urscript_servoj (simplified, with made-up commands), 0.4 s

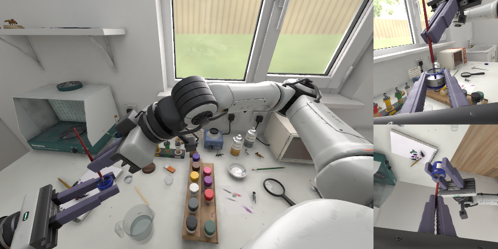R joints 94 51 -77 135 -108 53 -142, 425 -6 338, 47 66 -58, -82 57 0, 5. L joints 34 41 -45 102 -45 48 -80, 430 -11 252, 0 -100 0, -100 0 0, 36. Torso joints 334. Base. Head -35 34. Camera 143 -51 582, 68 -47 -56, -57 -82 0
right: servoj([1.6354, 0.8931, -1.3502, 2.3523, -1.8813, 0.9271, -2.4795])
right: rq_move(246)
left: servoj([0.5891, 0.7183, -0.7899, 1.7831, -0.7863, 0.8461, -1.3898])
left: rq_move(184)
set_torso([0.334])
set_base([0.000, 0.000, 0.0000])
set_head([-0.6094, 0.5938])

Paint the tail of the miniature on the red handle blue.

right: servoj([1.6342, 0.8964, -1.3499, 2.3475, -1.8761, 0.9242, -2.4886])
right: rq_move(255)
left: rq_move(255)
set_base([0.000, 0.000, -0.0001])
